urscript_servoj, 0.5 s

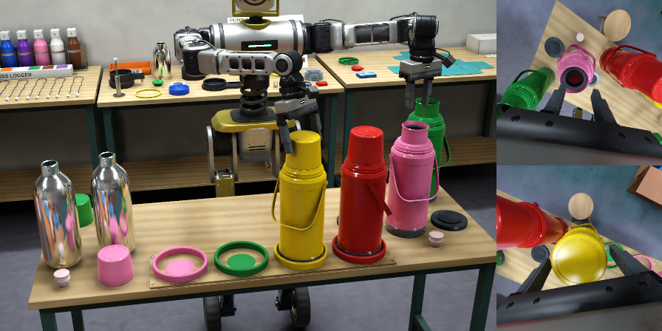R joints 95 2 -86 53 -93 80 15, 588 34 354, 22 17 -96, 59 -81 0, 107. L joints 106 57 -92 78 -84 103 -141, 490 380 410, 0 0 -100, 32 -95 0, 46. Torso joints 466. Base. Camera 2063 -329 973, -90 13 -41, 15 99 -1
servoj([1.6514, 0.0310, -1.5041, 0.9218, -1.6199, 1.4019, 0.2636]) # right
rq_move(7) # right
servoj([1.8587, 0.9988, -1.6061, 1.3536, -1.4615, 1.8031, -2.4540]) # left
rq_move(149) # left
set_torso([0.466])
set_base([0.000, 0.000, 0.0000])

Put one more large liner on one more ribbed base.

servoj([1.7369, 0.1144, -1.4643, 0.9977, -1.5749, 1.4987, 0.2608]) # right
rq_move(14) # right
servoj([1.8593, 0.9974, -1.6061, 1.3543, -1.4615, 1.8039, -2.4521]) # left
set_base([0.000, 0.000, 0.0001])
